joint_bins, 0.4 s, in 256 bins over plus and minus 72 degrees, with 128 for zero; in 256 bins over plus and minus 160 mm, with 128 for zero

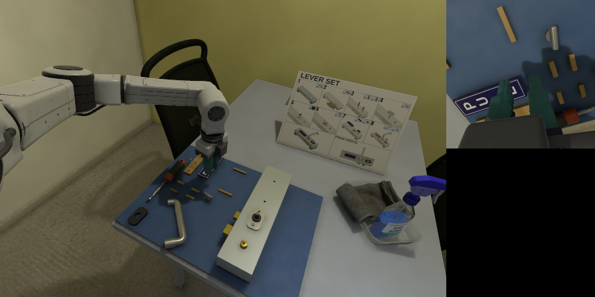R joints -11 75 98 87 -75 -81 54, 727 -291 853, 0 0 -100, -75 66 0, 21. Torso joints 440. Base. Camera 165 -265 1415, 76 -8 -65, -5 -100 6

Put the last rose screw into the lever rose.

124 124 123 101 127 131 112 56 130 128 128 128
